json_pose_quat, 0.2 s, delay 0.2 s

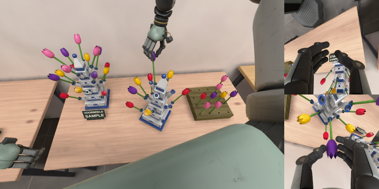R 610 -252 415, -11 18 -98, -22 96 20, 27, tips 0 -22 145, 23 19 146, 0 22 146, -23 19 146. L 349 365 275, 10 -25 -96, 71 70 -11, 14, tips 0 16 145, 23 -15 146, 0 -15 147, -23 -15 147. Base. Head -19 55. Camera 123 -22 831, 53 -18 -82, -32 -95 0
{"right": {"position": [0.610, -0.252, 0.415], "rotation": [0.044, 0.114, -0.988, -0.095], "gripper": 0.027, "thumb": [0.000, -0.022, 0.145], "index": [0.023, 0.019, 0.146], "middle": [0.000, 0.022, 0.146], "ring": [-0.023, 0.019, 0.146]}, "left": {"position": [0.349, 0.365, 0.275], "rotation": [0.094, 0.378, 0.916, -0.097], "gripper": 0.014, "thumb": [0.000, 0.016, 0.145], "index": [0.023, -0.015, 0.146], "middle": [0.000, -0.015, 0.147], "ring": [-0.023, -0.015, 0.147]}, "base": [0.000, 0.000, 0.000], "head": [-0.330, 0.967]}

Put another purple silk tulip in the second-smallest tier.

{"right": {"position": [0.595, -0.250, 0.393], "gripper": 0.012, "thumb": [0.000, -0.019, 0.144], "middle": [0.000, 0.016, 0.145]}, "left": {"position": [0.349, 0.365, 0.274], "rotation": [0.094, 0.378, 0.916, -0.096], "thumb": [0.000, 0.017, 0.145], "middle": [0.000, -0.015, 0.146]}}
